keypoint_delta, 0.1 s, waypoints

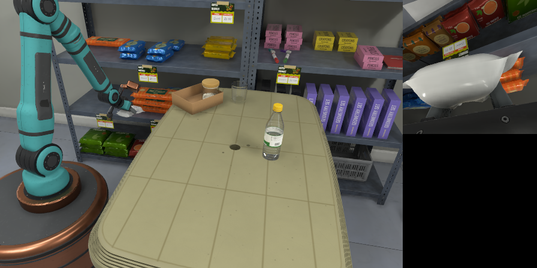R -405 830 1594, 31 72 62, -90 0 44, 46. Camera 1405, 0 53 85, 100 0 0

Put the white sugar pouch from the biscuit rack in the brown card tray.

R517447497499501496512502495
